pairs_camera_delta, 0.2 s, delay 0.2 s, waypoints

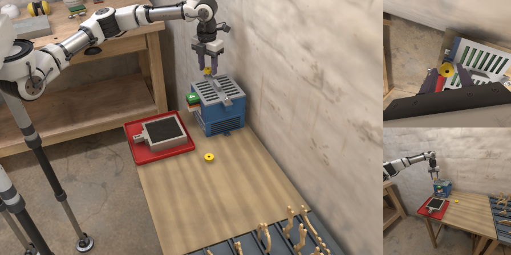R 60 -214 1301, 6 76 64, 75 39 -53, 46. Base. Camera 865, -6 -76 -65

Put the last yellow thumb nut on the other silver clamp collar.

position x=-2 y=-7 z=-29 rotation rx=+0.2 ry=+0.6 rz=+0.3 | base forward=+0 left=+0 turn_left=+0.0
